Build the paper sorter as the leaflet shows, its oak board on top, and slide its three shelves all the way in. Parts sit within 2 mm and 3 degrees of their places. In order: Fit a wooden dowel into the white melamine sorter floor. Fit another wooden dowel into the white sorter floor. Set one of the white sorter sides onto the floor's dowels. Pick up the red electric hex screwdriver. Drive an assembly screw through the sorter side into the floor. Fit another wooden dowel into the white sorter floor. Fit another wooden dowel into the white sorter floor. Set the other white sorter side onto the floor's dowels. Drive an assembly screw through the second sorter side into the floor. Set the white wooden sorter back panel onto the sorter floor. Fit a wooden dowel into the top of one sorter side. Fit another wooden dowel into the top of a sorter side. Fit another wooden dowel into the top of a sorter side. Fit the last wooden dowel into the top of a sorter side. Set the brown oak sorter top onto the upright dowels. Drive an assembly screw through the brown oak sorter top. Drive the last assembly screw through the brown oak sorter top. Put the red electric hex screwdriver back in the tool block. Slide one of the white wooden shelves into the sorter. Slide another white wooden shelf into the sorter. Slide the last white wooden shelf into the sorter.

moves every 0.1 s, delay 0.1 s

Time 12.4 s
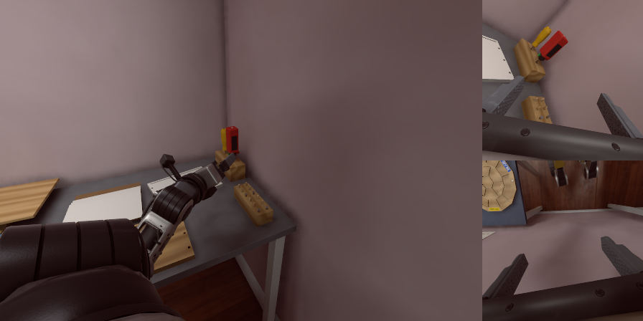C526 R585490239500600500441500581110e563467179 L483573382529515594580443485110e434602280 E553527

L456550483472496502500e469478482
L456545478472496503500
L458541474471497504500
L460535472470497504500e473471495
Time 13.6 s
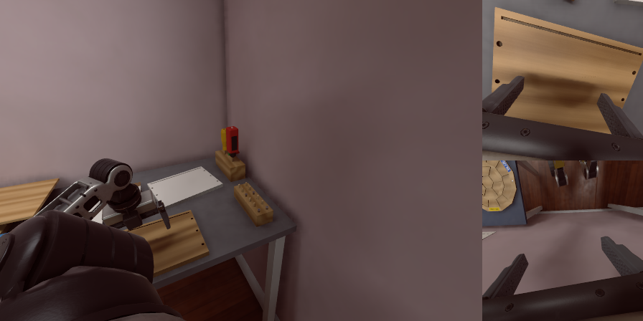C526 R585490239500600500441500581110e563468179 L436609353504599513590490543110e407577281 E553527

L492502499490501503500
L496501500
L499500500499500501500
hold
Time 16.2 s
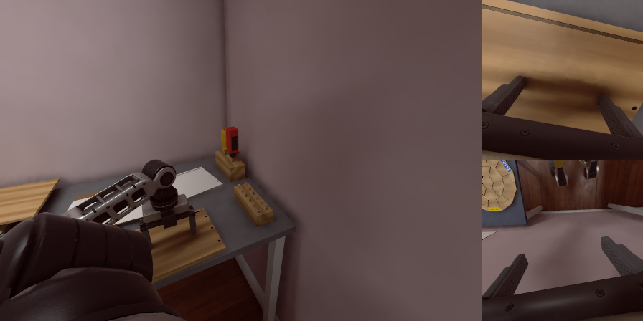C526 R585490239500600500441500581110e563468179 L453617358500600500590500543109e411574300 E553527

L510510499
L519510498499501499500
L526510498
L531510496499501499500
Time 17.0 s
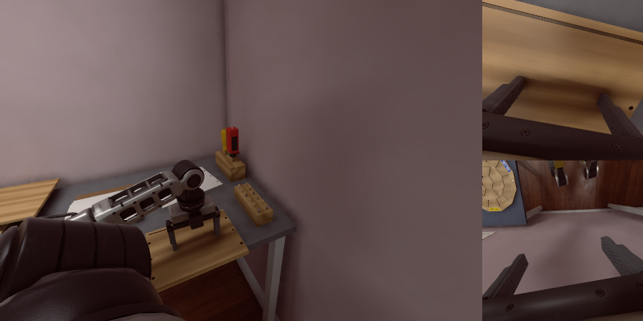C526 R585490239500600500441500581110e563468179 L472617357500600501591500541110e416573310 E553527

L519510496
L513510497499501499500
hold
L504510498
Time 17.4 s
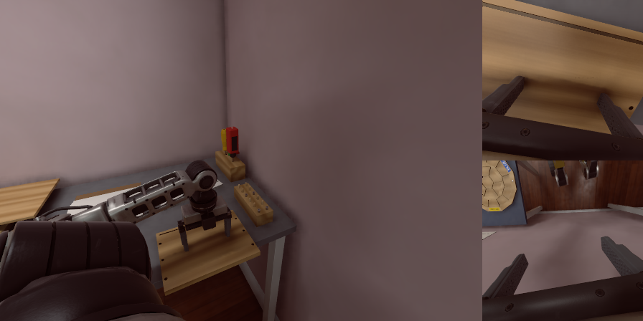C526 R585490239500600500441500581110e563468179 L479617356500600501591500541110e419572315 E553527

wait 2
L502505498499501499460
L502498498499500499460
L501486498500499500460e498493503
L502472498500498500460
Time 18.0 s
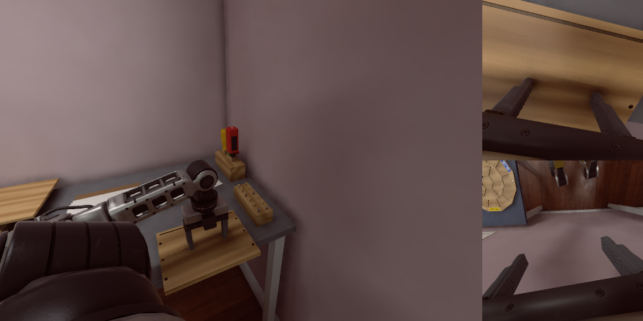C526 R585490239500600500441500581110e563467179 L479617355500600500591500540071e419572315 E553527

L508466494500495500460
L516465494500491500486
L526467509500486500500
L532471524500484500500
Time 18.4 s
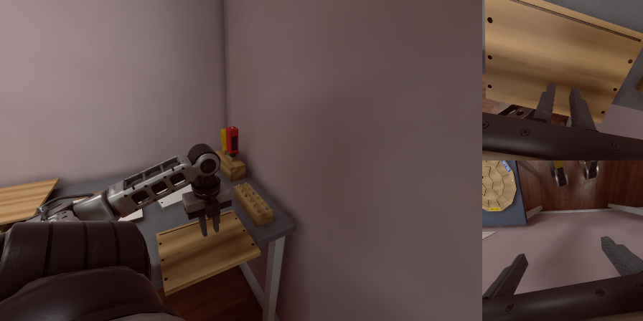C526 R585490239500600500441500581110e563467179 L482604353500600501588500548022e421568320 E553527

L524481526500487500500
L512491520500492499500
L507497516500495499500e505477510
L507498515500495499500e505471510
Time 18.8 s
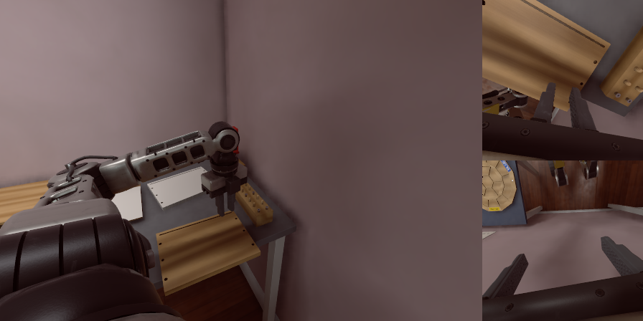C526 R585490239500600500441500581110e563467179 L492595362500600501578500563022e428554332 E553527

L506497515500495500500e505477508
L505496515500495500500e511505506
L507496516500495499500e515524505
L509498518500494499500e519528505
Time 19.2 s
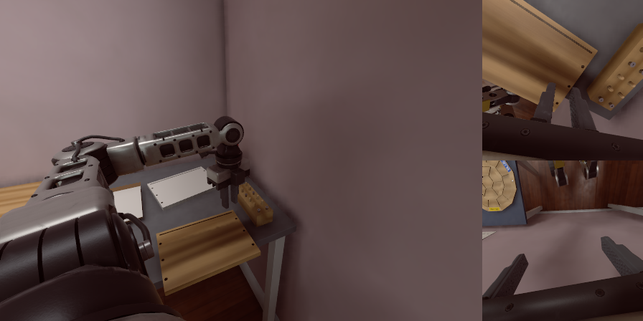C526 R585490239500600500441500581110e563467179 L495594369500600500573500569022e431547336 E553527

L510498530500491500500e531527509
L513499542500487500500
L513501549500485500500
L510505553501484500500
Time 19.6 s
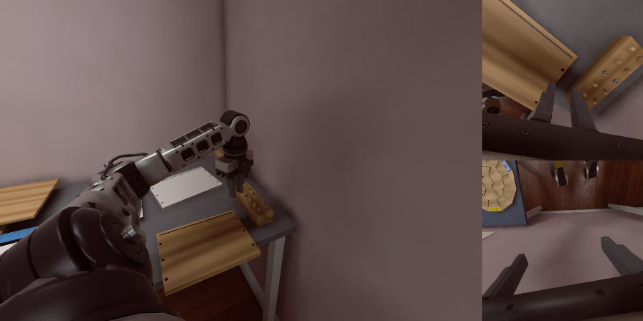C526 R585490239500600500441500581110e563467179 L499593381501600499563500578022e444559340 E553527

L506508553501484500500
L501512548501485500500
L497514542501487500500
L495514531501490501500
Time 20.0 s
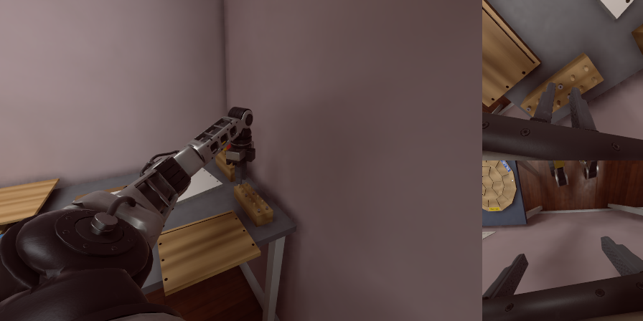C526 R585490239500600500441500581110e563467179 L503596402501600499543501590022e464558344 E553527

L495511519501493501500
L496507509
L497503504
hold
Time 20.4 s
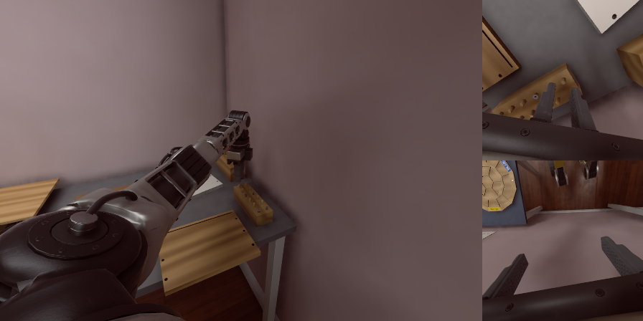C526 R585490239500600500441500581110e563467179 L501600411500600499533501594022e473553346 E553527

hold
hold
hold
L500505500
L500511500
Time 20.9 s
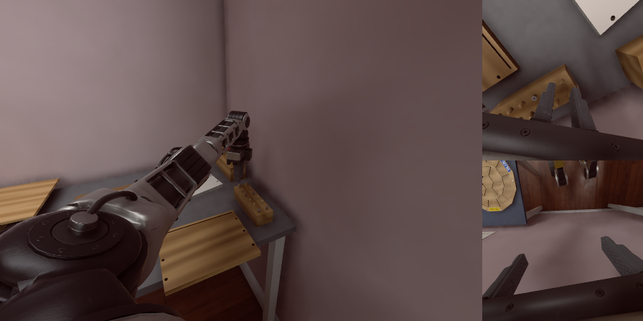C526 R585490239500600500441500581110e563467179 L501601412500600500533500594022e473553346 E553527

L501516500
L501517500
L501515500
L500511500
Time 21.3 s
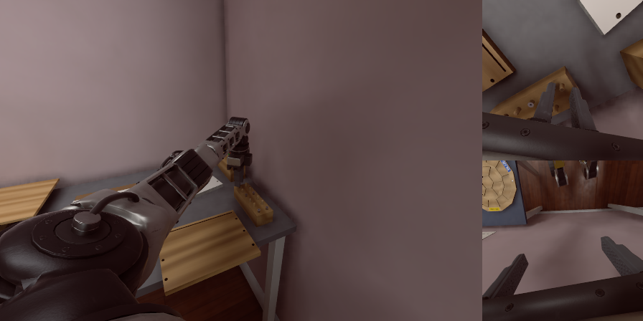C526 R585490239500600500441500581110e563467179 L501606412500600500533500594022e474555345 E553527

L500506500
hold
hold
hold
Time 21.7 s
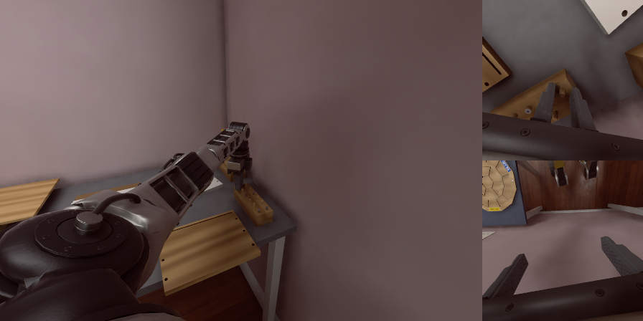C526 R585490239500600500441500581110e563467179 L501610412500600500533500594022e474556345 E553527

L499500500500500500478
hold
hold
hold
L500498500
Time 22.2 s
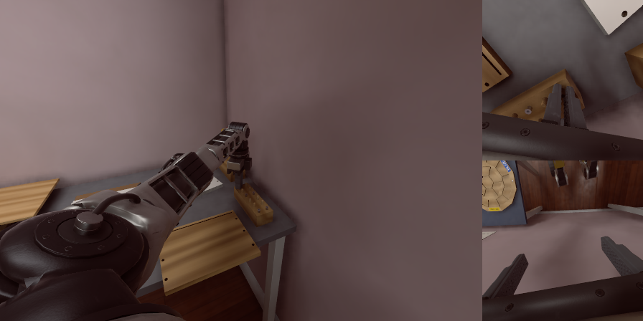C526 R585490239500600500441500581110e563467179 L501610412500600500533500594006e474556345 E553527

L500494500
L500487501
L500480500500499500500
L497476499500496500500
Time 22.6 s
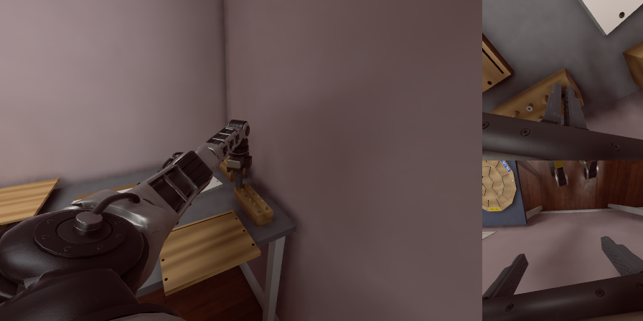C526 R585490239500600500441500581110e563467179 L501607412500600500533500594006e474555345 E553527

L490477498500491500500
L480481497500485500500
L468486494500479500500
L458491492500475500500
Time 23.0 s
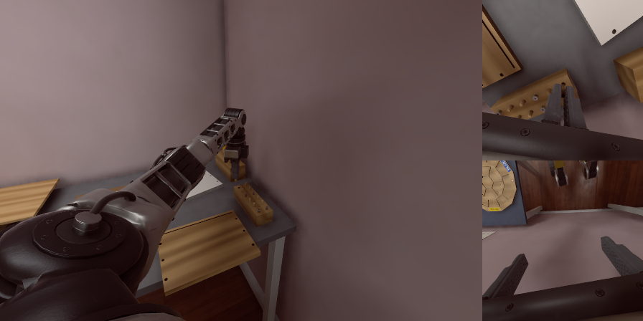C526 R585490239500600500441500581110e563467179 L496597411500600500521500598006e468554346 E553527

L453495491499473500500e456501492
L452498491499472499500
L452500491499471499500
L456501492500474500500
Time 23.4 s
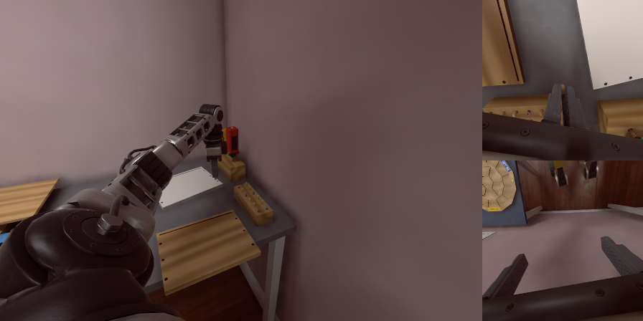C526 R585490239500600500441500581110e563467179 L477594408500600500481500598006e450555343 E553527

L463502493500478501500e468487489
L468503494500481500500e472483490
L471504495500483500500
L474504495500484500500e483493492
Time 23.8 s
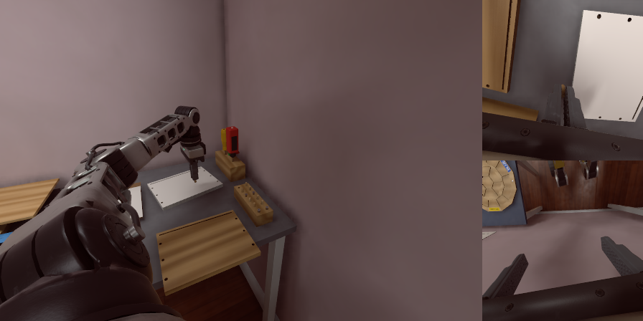C526 R585490239500600500441500581110e563468179 L460595405500600500449500586006e435550338 E553527

L476504495499485500500e490506493
L475505495499485500500e491511491
L469508494500482500500e491517491
L461513492500477501500
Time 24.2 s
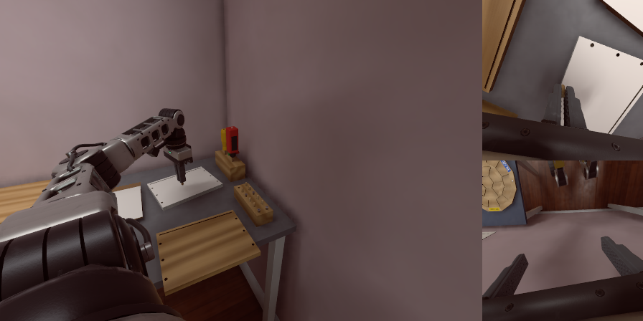C526 R585490239500600500441500581110e563467179 L450597403501600500430501571006e429550334 E553527

L461517492500475501500
L467519494500477501500
L478518496500483501500
L490515498500489500500
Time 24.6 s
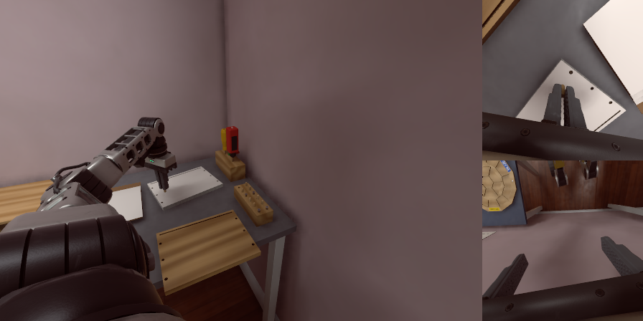C526 R585490239500600500441500581110e563467179 L434603400501600500410500544006e426559329 E553527

L497509500500494500500
hold
hold
hold
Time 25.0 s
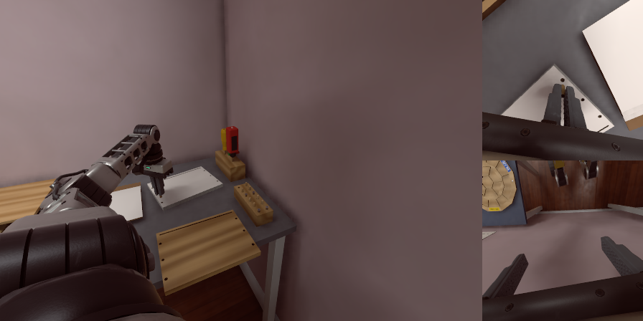C526 R585490239500600500441500581110e563467179 L431608400500600500406500533006e426561328 E553527

L500504500
L500509500
L500513500
L500514500
L501513500
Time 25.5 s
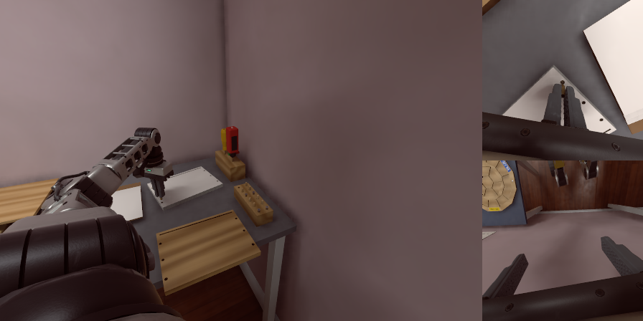C526 R585490239500600500441500581110e563467179 L431611400500600500406500534006e426562328 E553527

L501511500
L500510501
L500513501
L500514501
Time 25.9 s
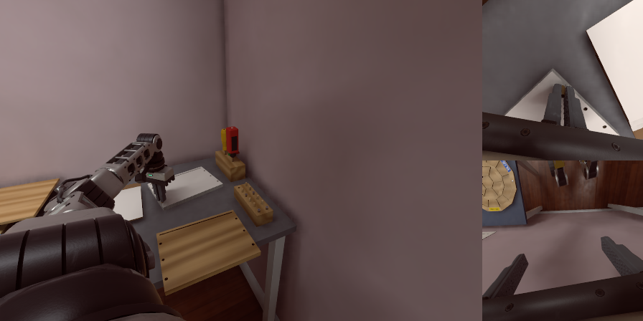C526 R585490239500600500441500581110e563468179 L431615400500600500406500534006e427563329 E553527

L500514500
hold
hold
L500502501
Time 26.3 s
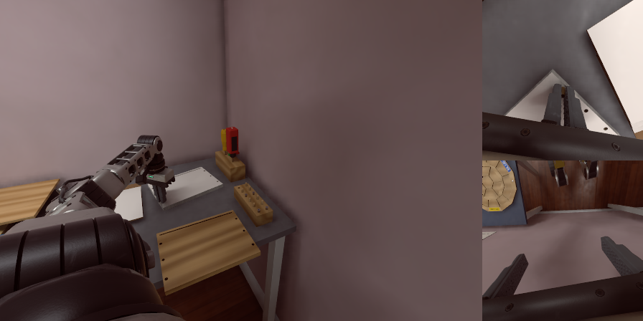C526 R585490239500600500441500581110e563468180 L431616401500600501406500534006e427563329 E553527

hold
L500501501500500500500
L500501500
L500500500
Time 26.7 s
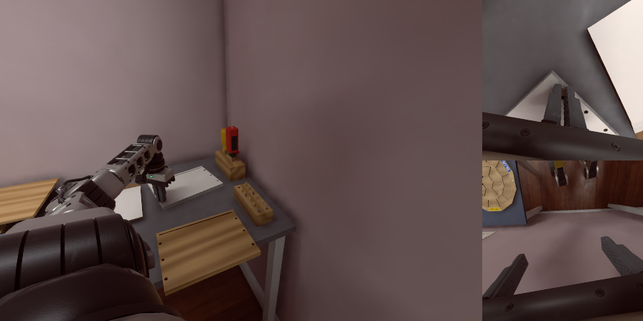C526 R585490239500600500441500581110e563467179 L431616400500600500406500534006e427563328 E553527

hold
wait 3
L500500500500500500516
hold
hold
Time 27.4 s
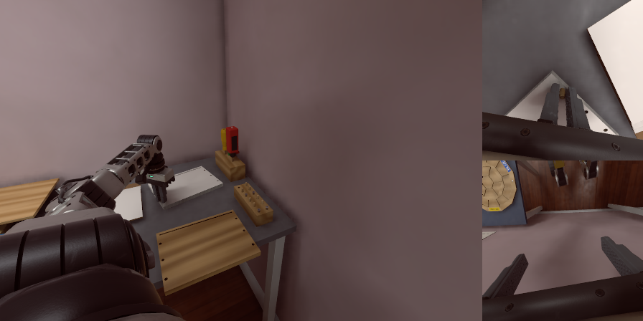C526 R585490239500600500441500581110e563467179 L431616400500600500406500534022e427563328 E553527

hold
R498500497 L500501500
R493500491e504503489 L500501499
R490500486e508505483 L500494499
R490500484e507505482 L500481499
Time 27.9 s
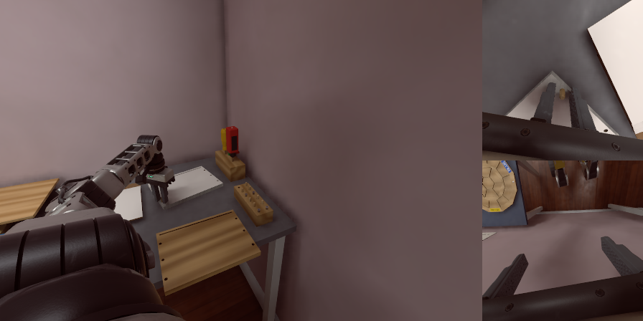C526 R583490238500600500441500581110e563468177 L431616400500600500406500534022e427563328 E553527

R492500488e504504487 L503472496
R496500494 L507470490
L513472482
L519474474e489506487
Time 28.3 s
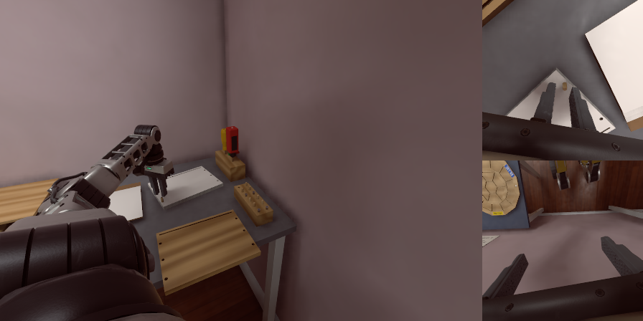C526 R580490233500600500441500581110e565469171 L433606398500600501406500534022e425562327 E553527

L523474467e485502484
L527472463e483496484
L527474464e484492487
L523478468e487490491
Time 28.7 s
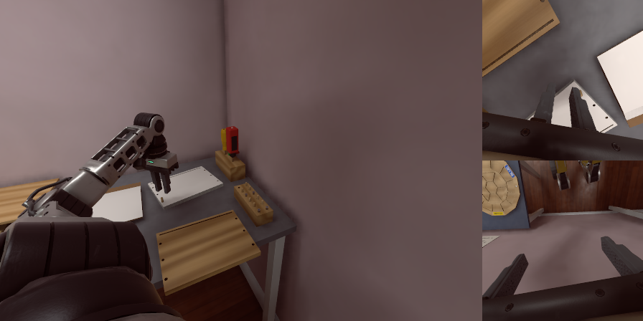C526 R580490233500600500441500581110e565469171 L442594385500600501406499534022e419563320 E553527

L518483476e491491494
L512489484e495493497
R500500500 L507494491e497495499
hold
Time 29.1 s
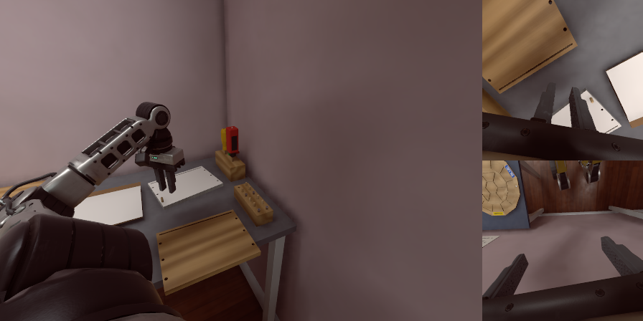C526 R580490233500600500441500581110e565469172 L450586374500600501406499534022e414560318 E553527

hold
hold
hold
hold
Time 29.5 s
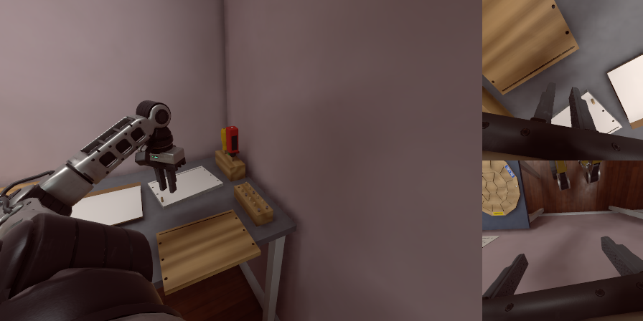C526 R580489233500600500441500581110e565469172 L450585373500600500406500534022e414559317 E553527

B500500504
B500500512
B500500522
B500500531
L499500500 B500500539
